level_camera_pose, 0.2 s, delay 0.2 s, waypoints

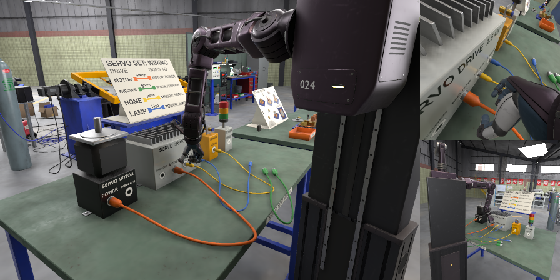R -98 385 942, -44 89 -12, 51 36 78, 24, tips 13 14 90, 14 65 91, 5 37 63, -8 34 56, -18 33 50. Base. Camera 471, 0 29 96, 100 1 0
R475596485456589488551536578024t500500500i500500500m500500500r500500500l500500500 B500500500

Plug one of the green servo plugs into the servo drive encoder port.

R477596485456589487551536578025
